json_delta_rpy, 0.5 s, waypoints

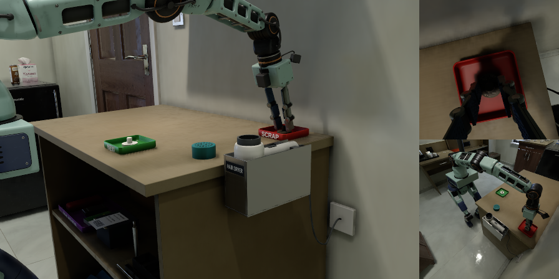R 805 21 42, 28 0 -96, 3 -100 1, 31. Base. Camera -54 -779 271, 58 78 -23, 80 -60 -4

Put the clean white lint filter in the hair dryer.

{"arm": {"position": {"x": -1.2, "y": 0.7, "z": 19.1}, "grip": 0.23}}
